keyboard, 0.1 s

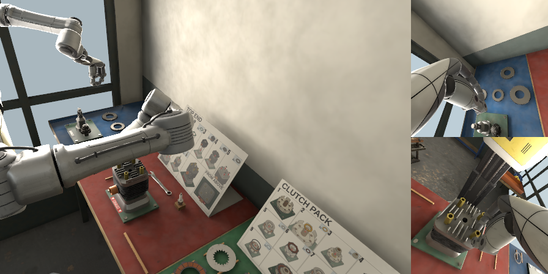R -198 713 838, 1 100 -1, -81 0 -59, 8, tips 16 33 133, 18 66 135, 7 48 68, -11 47 60. L -417 588 1165, 0 100 0, -40 0 -92, 0, tips 19 -44 122, 20 -57 124, 7 -47 74, -11 -45 65. Base. Camera 1757, 6 58 82, 99 -11 0

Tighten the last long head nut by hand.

R> z12 middle 0 0 2 ring 0 -1 2
